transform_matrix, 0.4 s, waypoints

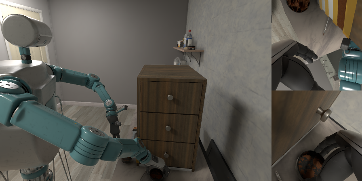R 606 -201 27, 6 17 -98, 95 -32 0, 64, tips 15 8 124, 21 87 125, 4 87 125. L 439 -102 221, 5 -98 17, 11 18 98, 93, tips 15 7 124, 21 -101 125, 4 -101 125. Camera 333 -783 667, 26 92 -30, 96 -27 0
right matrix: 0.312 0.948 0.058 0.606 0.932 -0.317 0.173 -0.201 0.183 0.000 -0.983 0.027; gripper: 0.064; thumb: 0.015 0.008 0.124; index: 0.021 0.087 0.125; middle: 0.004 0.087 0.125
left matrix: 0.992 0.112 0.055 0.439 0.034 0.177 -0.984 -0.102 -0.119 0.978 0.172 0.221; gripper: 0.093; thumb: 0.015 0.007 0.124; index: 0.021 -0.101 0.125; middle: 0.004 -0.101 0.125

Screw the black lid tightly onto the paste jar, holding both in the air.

right matrix: 0.260 0.965 0.045 0.586 0.899 -0.259 0.353 -0.206 0.352 -0.051 -0.935 0.095; gripper: 0.049; thumb: 0.016 0.033 0.121; index: 0.020 0.071 0.124; middle: 0.004 0.079 0.124
left matrix: 0.991 0.125 0.047 0.438 0.027 0.163 -0.986 -0.099 -0.131 0.979 0.158 0.225; thumb: 0.015 0.008 0.124
